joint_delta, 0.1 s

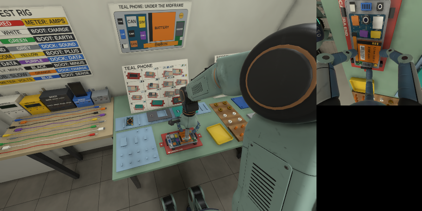R joints 4 10 118 -4 49 27, 345 -42 839, -16 -5 -99, 87 -48 -12, 61, tips 0 -40 142, 30 18 145, -34 20 142. Torso joints 145. Base. Head -14 46. Camera 61 190 1396, 68 -17 -72, -25 -97 0

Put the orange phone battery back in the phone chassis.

R495505493494515506521t500500500i529514502m500501500 B500500500
